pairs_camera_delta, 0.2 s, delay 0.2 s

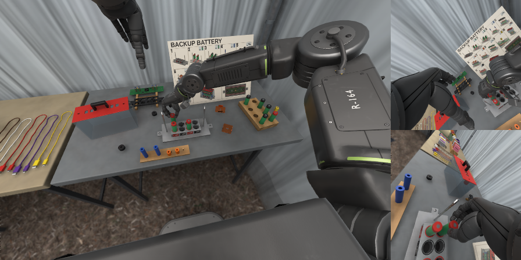R -95 -62 561, 0 63 77, -95 -25 21, 14, tips 12 26 104, 20 52 105, 5 53 105, -9 36 47, -18 35 43. L -121 -176 310, 0 61 79, 19 78 -60, 81, tips 13 10 103, 18 -89 104, 3 -90 105, -11 -90 102, -24 -88 86. Base. Camera 507, 0 -61 -80

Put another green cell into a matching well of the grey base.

R: position x=+0 y=+12 z=+15 grip=-14 thumb thumb_x=+0 thumb_y=+10 thumb_z=-3 index index_x=-1 index_y=-4 index_z=-1 middle middle_x=+0 middle_y=-7 middle_z=-2 ring ring_x=+0 ring_y=-1 ring_z=+0 little little_x=+0 little_y=+0 little_z=+0 | L: position x=+0 y=+0 z=+0 rotation rx=-0.1 ry=+0.0 rz=+0.0 | base forward=+0 left=+0 turn_left=+0.0
